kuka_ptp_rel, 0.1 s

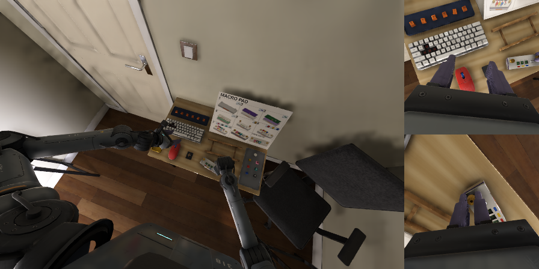R joints -3 3 -35 92 7 -87 -27, 347 -49 43, 1 -1 -100, -82 58 -1, 15. L joints 31 74 -72 125 -21 -32 -104, 405 250 201, 51 -29 -81, -50 -87 0, 60. Torso joints 636. Base. Camera 213 19 903, 34 12 -93, 34 -94 0

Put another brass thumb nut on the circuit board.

R: PTP_REL {A1 0.13, A2 -0.45, A3 -0.81, A4 -0.37, A5 5.82, A6 0.07, A7 7.47}
R: GRIP(0.0)
